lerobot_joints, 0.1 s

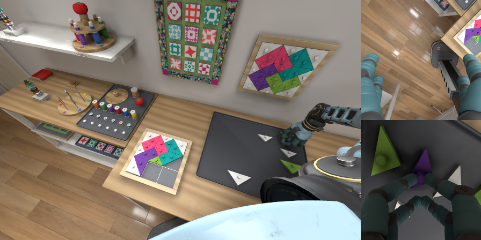R joints 42 86 -92 56 -52 52 -32, 267 -666 36, 3 10 -99, -97 26 0, 7, tips 19 -12 131, 19 12 131, -19 6 130, -19 -5 130. L joints 149 45 -131 64 -58 112 -80, 472 389 553, 0 0 -100, 0 -100 0, 112, tips 19 66 131, 19 -66 131, -19 -66 131, -19 66 131. Torso joints 812. Base. Head -21 52. Camera 123 -29 684, 57 -22 -79, -36 -93 0
{"right_j1.pos": 42.5, "right_j2.pos": 86.3, "right_j3.pos": -92.4, "right_j4.pos": 55.7, "right_j5.pos": -52.0, "right_j6.pos": 51.7, "right_j7.pos": -31.7, "right_grip.pos": 6, "right_thumb_x.pos": 18.8, "right_thumb_y.pos": -11.5, "right_thumb_z.pos": 130.9, "right_index_x.pos": 18.6, "right_index_y.pos": 11.6, "right_index_z.pos": 131.4, "right_middle_x.pos": -18.6, "right_middle_y.pos": 6.0, "right_middle_z.pos": 129.8, "right_ring_x.pos": -18.6, "right_ring_y.pos": -5.4, "right_ring_z.pos": 130.1, "left_j1.pos": 148.9, "left_j2.pos": 45.5, "left_j3.pos": -131.0, "left_j4.pos": 64.2, "left_j5.pos": -58.4, "left_j6.pos": 111.8, "left_j7.pos": -79.8, "left_grip.pos": 100, "left_thumb_x.pos": 18.6, "left_thumb_y.pos": 66.1, "left_thumb_z.pos": 131.1, "left_index_x.pos": 18.6, "left_index_y.pos": -66.1, "left_index_z.pos": 131.0, "left_middle_x.pos": -18.6, "left_middle_y.pos": -66.1, "left_middle_z.pos": 131.0, "left_ring_x.pos": -18.6, "left_ring_y.pos": 66.1, "left_ring_z.pos": 131.0, "t1.pos": 811.5, "forward.pos": 0.0, "left.pos": 0.0, "turn_left.pos": 0.0, "pan.pos": -21.1, "tilt.pos": 52.0}

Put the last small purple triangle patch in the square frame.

{"right_j1.pos": 44.8, "right_j2.pos": 93.3, "right_j3.pos": -90.2, "right_j4.pos": 67.7, "right_j5.pos": -59.5, "right_j6.pos": 52.6, "right_j7.pos": -27.6, "right_grip.pos": 0, "right_thumb_x.pos": 18.8, "right_thumb_y.pos": -2.1, "right_thumb_z.pos": 127.2, "right_index_x.pos": 18.6, "right_index_y.pos": -3.3, "right_index_z.pos": 124.9, "right_middle_x.pos": -18.6, "right_middle_y.pos": -4.2, "right_middle_z.pos": 124.5, "right_ring_x.pos": -18.6, "right_ring_y.pos": 5.1, "right_ring_z.pos": 124.8, "left_j1.pos": 148.9, "left_j2.pos": 45.5, "left_j3.pos": -131.0, "left_j4.pos": 64.2, "left_j5.pos": -58.4, "left_j6.pos": 111.8, "left_j7.pos": -79.8, "left_grip.pos": 100, "left_thumb_x.pos": 18.6, "left_thumb_y.pos": 66.1, "left_thumb_z.pos": 131.1, "left_index_x.pos": 18.6, "left_index_y.pos": -66.1, "left_index_z.pos": 131.0, "left_middle_x.pos": -18.6, "left_middle_y.pos": -66.1, "left_middle_z.pos": 131.0, "left_ring_x.pos": -18.6, "left_ring_y.pos": 66.1, "left_ring_z.pos": 131.0, "t1.pos": 811.6, "forward.pos": -0.2, "left.pos": -0.1, "turn_left.pos": 0.0, "pan.pos": -21.1, "tilt.pos": 52.0}
